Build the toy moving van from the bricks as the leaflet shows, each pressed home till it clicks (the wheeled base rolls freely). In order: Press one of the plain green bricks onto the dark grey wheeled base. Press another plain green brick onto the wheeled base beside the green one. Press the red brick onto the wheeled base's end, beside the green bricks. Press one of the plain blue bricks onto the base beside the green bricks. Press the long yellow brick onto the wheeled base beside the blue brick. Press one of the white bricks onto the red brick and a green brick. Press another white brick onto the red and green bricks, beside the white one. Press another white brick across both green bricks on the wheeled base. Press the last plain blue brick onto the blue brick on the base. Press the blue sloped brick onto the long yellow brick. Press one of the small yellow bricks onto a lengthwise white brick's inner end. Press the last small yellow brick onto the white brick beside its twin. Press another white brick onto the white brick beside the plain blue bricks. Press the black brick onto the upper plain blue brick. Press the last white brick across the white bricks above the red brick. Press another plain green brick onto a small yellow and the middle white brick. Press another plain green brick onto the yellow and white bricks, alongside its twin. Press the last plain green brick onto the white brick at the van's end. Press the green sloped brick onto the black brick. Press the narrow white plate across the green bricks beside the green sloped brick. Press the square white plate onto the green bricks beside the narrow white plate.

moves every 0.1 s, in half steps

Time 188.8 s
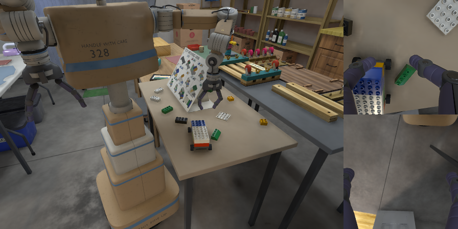C533 R410575377500600500587500549126t500426646i500574647e358487381 L545624458499600499599501511047t500520646i500457647e564532505

L569510569502486499500t500497500i500510500
L569510569501488497500i500511501
L569510573499490498500i500507502
L562510577499494498500i500510501
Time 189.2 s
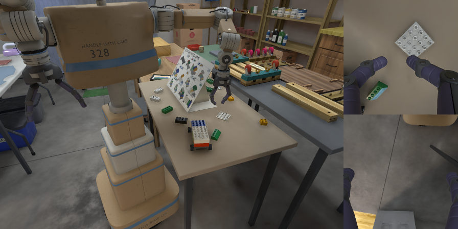C533 R410575377500600500587500549126t500426646i500574647e358487381 L561627473500600500598500521027t500516645i500473646e563533523

L555510581t500495499i500508498
L553510585t500483493i500522490
L548510585t500497499i500506498
L547510586502500499500t500491496i500517494
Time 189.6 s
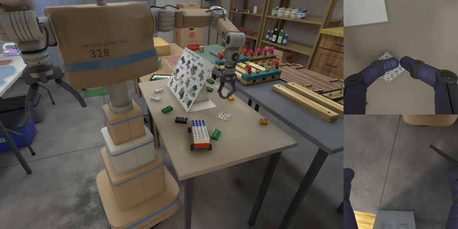C533 R410575377500600500587500549126t500426646i500574647e358487381 L575630493500600499597500522000t500506642i500492641e558533537

L547510586t500510504i500492505
L547510588
L547510586
L543520579
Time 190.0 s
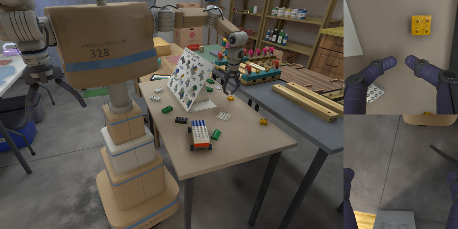C533 R410575377500600500587500549126t500426646i500574647e358487381 L584633510499600500597501522011t500514645i500487645e554533544

L535528565
L520530539
L508528518
L500516504
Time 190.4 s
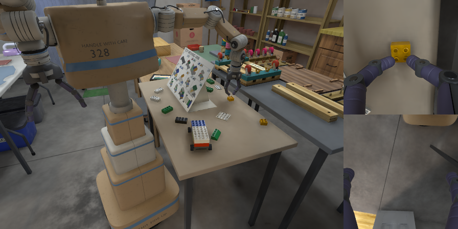C533 R410575377500600500587500549126t500426646i500574647e358487381 L591640521500600500597500522015t500516646i500484646e555534543

hold
hold
hold
L496504500
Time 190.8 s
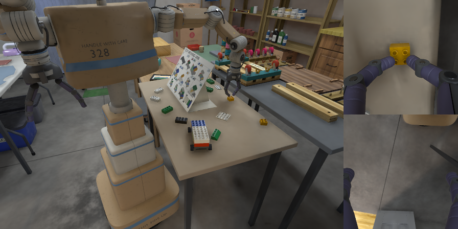C533 R410575377500600500587500549126t500426646i500574647e358487381 L591641522500600500597500522015t500516646i500484646e555534543

L496510500t500495500i500504500
L496508500
L497502499i500504500
L497500499t500501500i500505500
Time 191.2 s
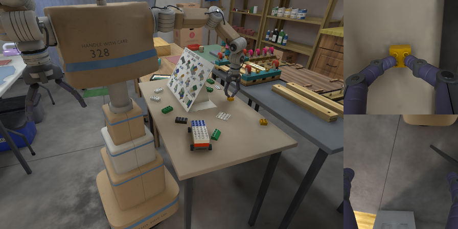C533 R410575377500600500587500549126t500426646i500574647e358487381 L591643521500600500597500522010t500513646i500486647e556535542

Lt500501500i500502500
Lt500493497i500509496
L498496501t500486494i500518491
L497484499t500481492i500525487
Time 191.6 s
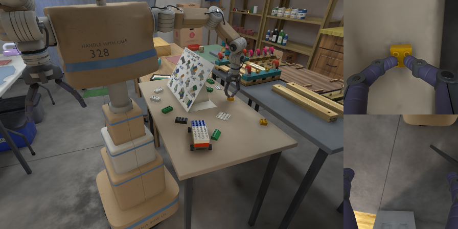C533 R410575377500600500587500549126t500426646i500574647e358487381 L590643521500600500597500522007t500511645i500488646e556535542

L491470496
L475468489500502500500t500489495i500517492
L462476482t500493497i500511496
L472486486
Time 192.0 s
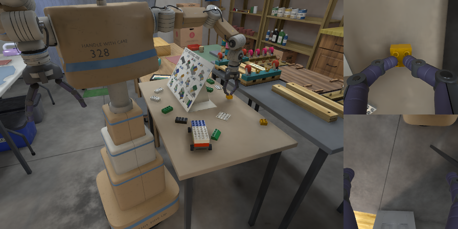C533 R410575377500600500587500549126t500426646i500574647e358487381 L586638519500600500598500521006t500511646i500488646e554533546

hold
hold
hold
L497496499
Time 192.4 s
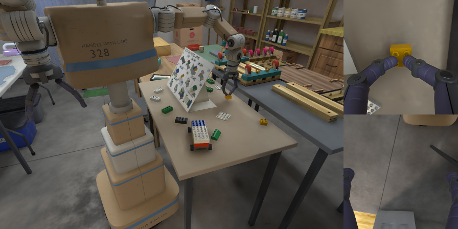C533 R411575377500600500587500549126t500426646i500574647e358487381 L585638518500600500598500522006t500511646i500488647e553533546

hold
B503500497
L498496501 B511499488
B522497476
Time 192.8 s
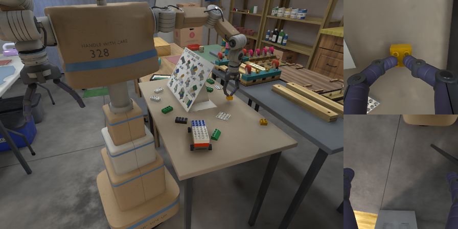C533 R409575375500600500588500547126t500426646i500574647e358487380 L587638512500600500598500519006t500511646i500488647e555533542

B531495467
B535494464
B533495466
B526497473
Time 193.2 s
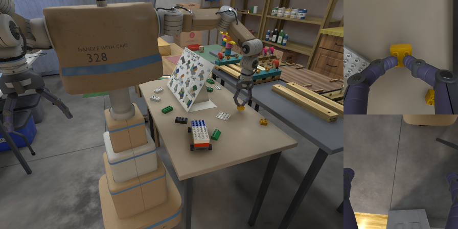C533 R404576363500600501592500539126t500426646i500574647e353487374 L594638484500600500599500510006t500511646i500488647e566533516

B514498485
hold
hold
hold
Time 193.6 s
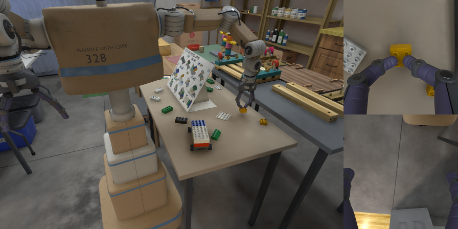C533 R402575362500600500593500537126t500426646i500574647e351487373 L595637478500600500600500508006t500511646i500488647e568533510

hold
hold
hold
hold
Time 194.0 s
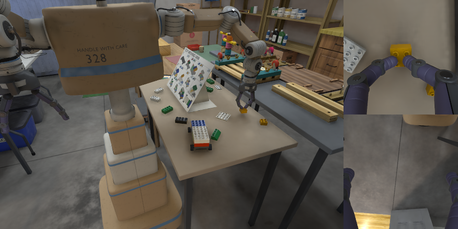C533 R403575362500600500593500537126t500426646i500574647e351487373 L596638477500600500600500507006t500511646i500488647e568533509

hold
hold
L494494497
L472486475
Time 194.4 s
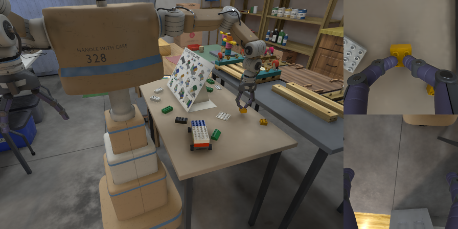C533 R403575362500600500593500537126t500426646i500574647e351487373 L595637476500600500600500508006t500511646i500488647e568533509

L446478453
L424470435500502500500
L412466421
L407466417500504500500t500492496i500513494
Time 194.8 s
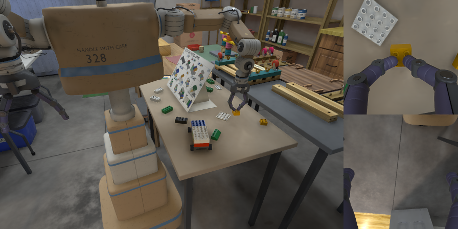C533 R402575362500600500593500537126t500426646i500574647e351487373 L578631461501600500600499506006t500511646i500488647e569533507

L409466416t500490495i500516492
L409466416501504502500t500488494i500518491
L406466415t500486494i500521490
L408466419501504502500t500485493i500523488e515500397
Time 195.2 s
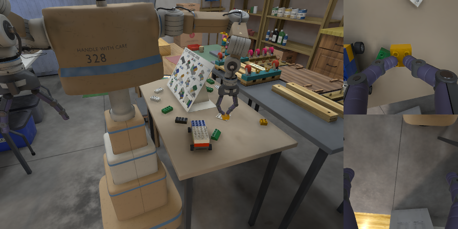C533 R403575362500600500593500537126t500426646i500574647e352487373 L559624443500600500600500503006t500511646i500488646e573534491

L406466415t500484492i500524487e508486380
L408468419498502501500e496472371
Re503502498 L408470419498502501500t500489495i500517492e481458366
L420482428501502502500t500487494i500519490e470462377
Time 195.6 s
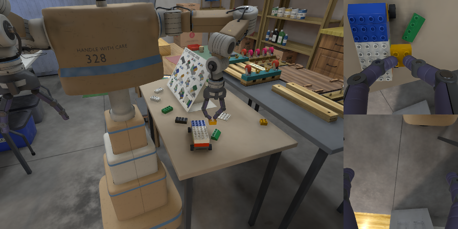C533 R402575362500600500593500537126t500426646i500574647e352487373 L540618425501600500600499501006t500511646i500488646e572529464

L433498439t500489495i500517492e464472396
L457514465t500493497i500510495
L480524486t500492497i500512495
L495518498t500493497i500510495
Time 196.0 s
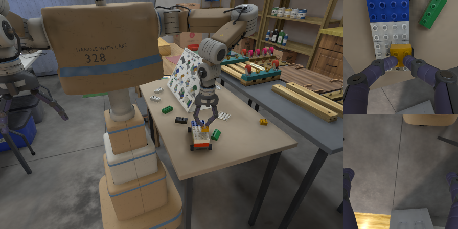C533 R402575362500600500593500537126t500426646i500574647e351487373 L532622418500600501600500501006t500511646i500488646e567527449

hold
hold
hold
L498500504498500497500
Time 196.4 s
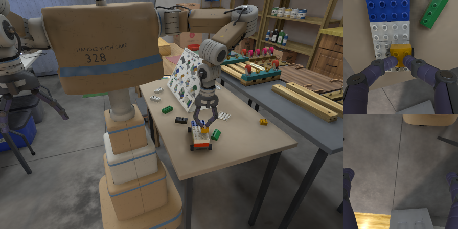C533 R402575362500600500593500537126t500426646i500574647e351487373 L532622417500600500600500501007t500511646i500488646e567527448

L496504505497500495500
L496506505
L499506503
L498504501
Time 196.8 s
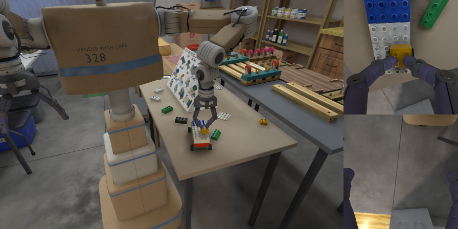C533 R402575362500600500593500537126t500426646i500574647e351487373 L532624418502600499600498501007t500511646i500488646e566528447

L497502502
L499500503
L504500502t500492497i500512495
L501500502t500493497i500511496
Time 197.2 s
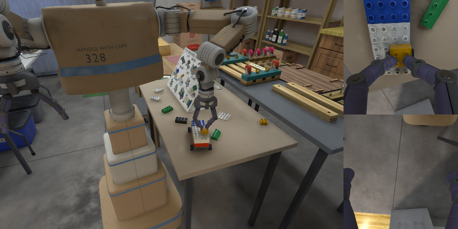C533 R402575362500600500593500537126t500426646i500574647e351487373 L532625418502600499600498501007t500511646i500488646e566529448

L499502503i500512495
L498510501t500491496i500515494
L499520503t500489495i500517492
L499522503t500487494i500519491
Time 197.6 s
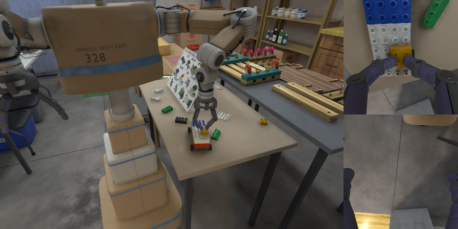C533 R402575362500600500593500537126t500426646i500574647e351487373 L532626418502600499600498501007t500511645i500488645e566530447

L500522504t500485493i500521490
L500514504t500484493i500524489
L499506507
L500504504
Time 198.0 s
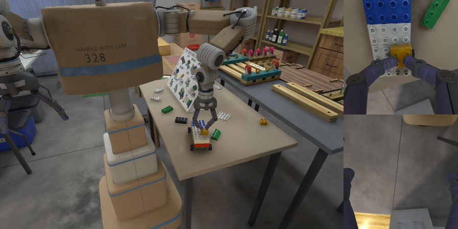C533 R402576362500600500593500537126t500426646i500574647e352487373 L532626418502600499600498501007t500511645i500488645e566530447

L500504504
hold
hold
hold
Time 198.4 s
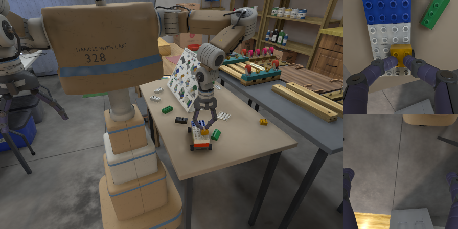C533 R402575362500600500593500537126t500426646i500574647e351487373 L532626418502600499600498501007t500511645i500488646e566530447

hold
Li500523489
L499500503t500491495i500515493
L499498503t500500499i500503499
L499496503t500505501i500496501
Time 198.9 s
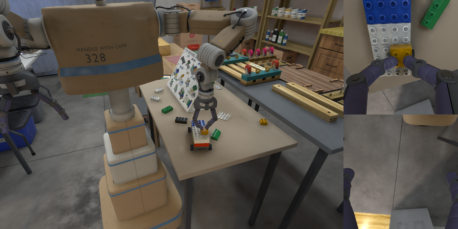C533 R402575362500600500593500537126t500426646i500574647e351487373 L532626418502600499600498501007t500511645i500488646e566530447

L499492503t500506501
L505478504500498500500t500506501i500495501
L514468508498492501500i500497501
L535470517498482501500t500501500i500499500
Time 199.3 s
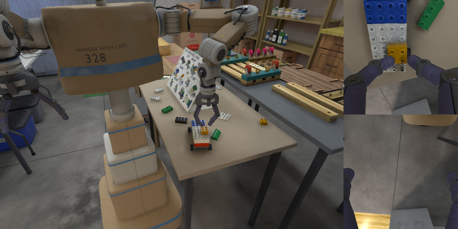C533 R402575362500600500593500537126t500426646i500574647e351487373 L533622419502600499600498503017t500517646i500484647e567527450

L556478526500472500500t500499500
L573492535500466500500
L577504535500466500500
L580510535500464500500
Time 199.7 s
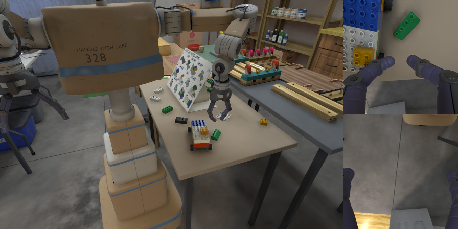C533 R402575362500600500593500537126t500426646i500574647e351487373 L548620425501600499597499526016t500517646i500484647e572527466

L578514536500464500500
L578514536500462500500
L578514536500462500500
L576514537500462500500
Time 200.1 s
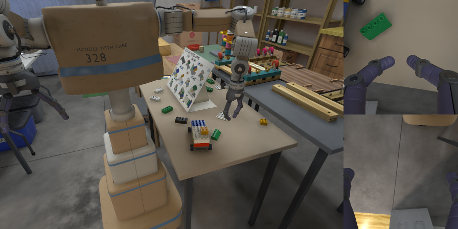C533 R402575362500600500593500537126t500426646i500574647e351487373 L565624432500600499586500552016t500517646i500484647e574530480

L578514536499462498500
L576512533499462498500
L577512535502462499500
L578514536500462500500
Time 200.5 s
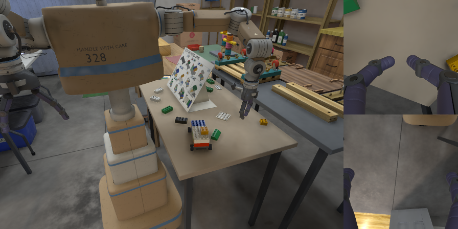C533 R403575362500600500593500537126t500426646i500574647e351487373 L585628441500600500564500577016t500516646i500484647e574532486

L575514536499462498500
L576512537501462497500
L577512535501464497500
L577514535500464500500
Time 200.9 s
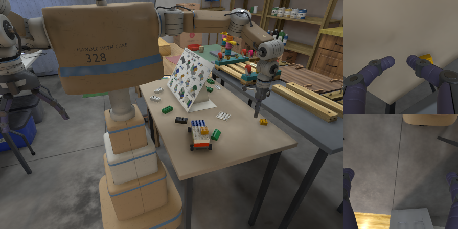C533 R403575362500600500593500537126t500426646i500574647e351487373 L602632449500600500540500592016t500516646i500484647e574533487

L574516534500466500500
L565524530501466497500
L551532524501470497500
L528532514501480497500
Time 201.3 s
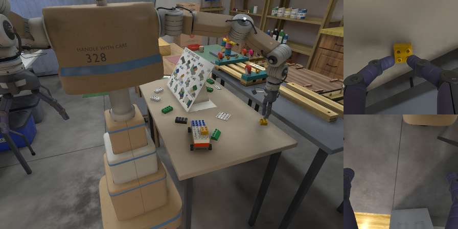C533 R403575362500600500593500537126t500426646i500574647e351487373 L615638454499600500518500598016t500516646i500484647e573538478

L510524506499490498500
L501512502499496498500
hold
hold
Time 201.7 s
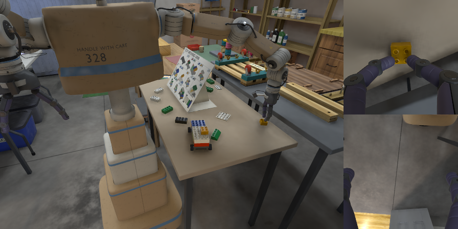C533 R403575362500600500593500537126t500426646i500574647e351487373 L616641455500600500515500599016t500516646i500484647e573541476

hold
L497504502
L495510503t500495500i500505500
L497508502
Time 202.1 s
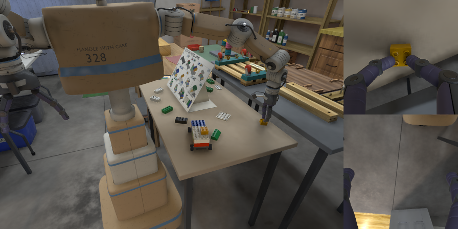C533 R403575362500600500593500537126t500426646i500574647e351487373 L616643455500600500515500599012t500514646i500486647e573542475

L498502501
L497500502t500499500i500505500
Lt500500499i500506500
L497500502
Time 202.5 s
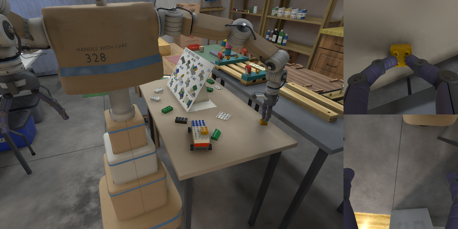C533 R402575362500600500593500537126t500426646i500574647e352487373 L616643454500600499515501599010t500515646i500488647e573543475

L498496504t500499500i500506500
L493482504t500499500i500506499
L486466499t500497499i500506497
L463454487500508500500t500490496i500515493
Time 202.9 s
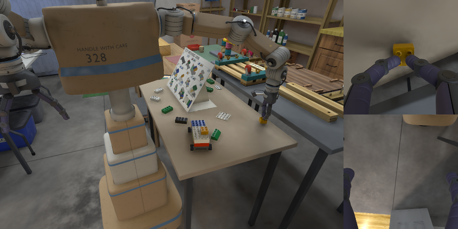C533 R403575362500600500593500537126t500426646i500574647e351487373 L614639454500600500516500599006t500515646i500492647e573540478

L434452477500518500500t500483492i500523487
L408454467500528500500t500481491i500526485
L392460460501538502500
L385462455501548502500
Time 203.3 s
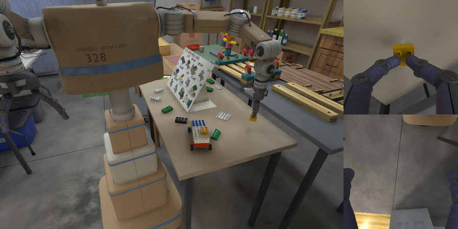C533 R402575362500600500593500537126t500426646i500574647e351487373 L594630446501600500539500592006t500515646i500492647e573534488

L382462454501556502500
L383462456501560502500
L386464457501562502500
L380464455501566502500e505486449
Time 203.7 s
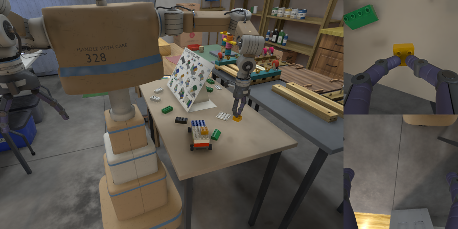C533 R403575362500600500593500537126t500426646i500574647e352487373 L570622436501600500575499566006t500515646i500492647e574533486

L380464455501568502500e504482429
Re502502499 L383462456501564502500e497470417
L380464455502560503500e489462398
L381468457502554503500e478452388
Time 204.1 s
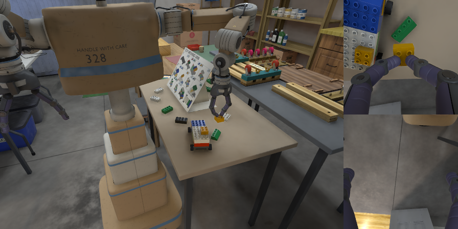C533 R403575362500600500593500537126t500426646i500574647e351487373 L545615426501600500597499526006t500515646i500492647e573527469

L381474457501548502500e464456380
L396488462501536502500e456476389
L412504470501524502500
L446518482501514502500
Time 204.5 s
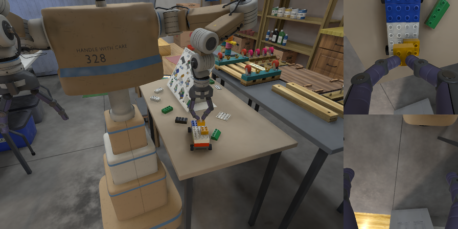C533 R402575362500600500593500537126t500426646i500574647e351487373 L526614419501600500600499503006t500515646i500492647e565521446

L475526493
L493518499
hold
L501498502498500501500
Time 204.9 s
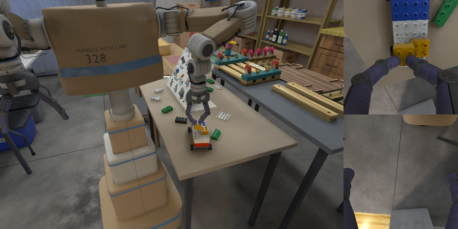C533 R402575362500600500593500537126t500426646i500574647e351487373 L523618418500600500600500500006t500515646i500492647e563524442

hold
hold
L492502502499500498500
L488508502500500496500
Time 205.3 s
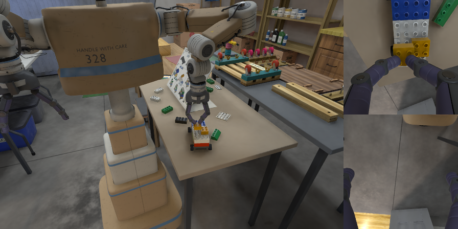C533 R402575362500600500593500537126t500426646i500574647e351487373 L522618418501600500600499500006t500515646i500492647e563524442

L492512502
L498514501
L502518503
L502518503
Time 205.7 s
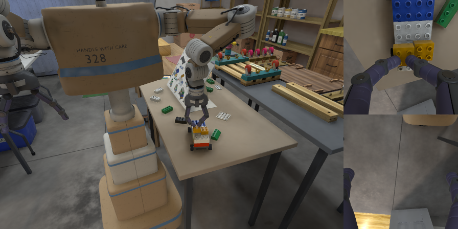C533 R402575362500600500593500537126t500426646i500574647e351487373 L522622418502600500600498500006t500515646i500492647e561526439

L501512502
L499508503
L498504501
hold
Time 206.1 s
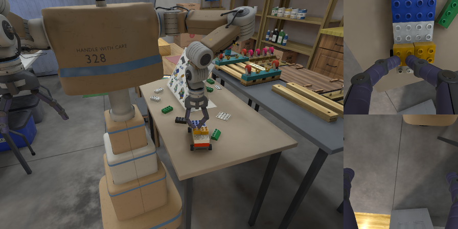C533 R402575362500600500593500537126t500426646i500574647e351487373 L522624418502600500600498500006t500515646i500492647e561528439

L501502502
L504502502
L502504503
L499504503
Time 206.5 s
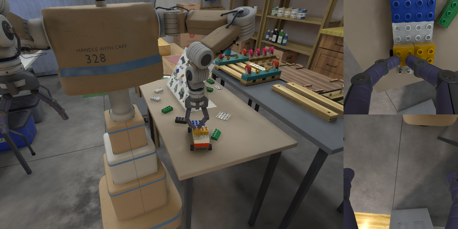C533 R402575362500600500593500537126t500426646i500574647e351487373 L523624418502600500600498500006t500515646i500492647e562528440

L499512503
L499522503
L499524503
L498522505500500500500
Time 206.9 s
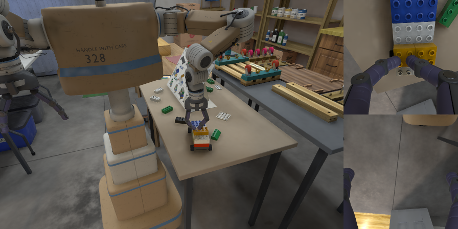C533 R402575362500600500593500537126t500426646i500574647e351487373 L522626417503600499600497500006t500515646i500493646e561529439

L499514507
L501506506
L501504506
hold
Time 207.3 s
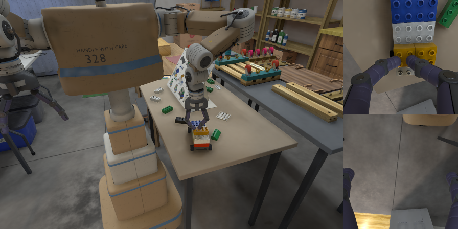C533 R402575362500600500593500537126t500426646i500574647e352487373 L522626418503600499600497500006t500515646i500493646e561529439

hold
hold
hold
hold
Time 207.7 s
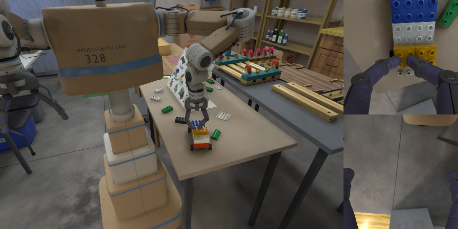C533 R402575362500600500593500537126t500426646i500574647e351487373 L522626418503600499600497500006t500515646i500493646e561529439

L499502503t500482493i500523488
L499498503t500489496i500512494
Lt500497499i500498499
L499494503t500501500i500492500
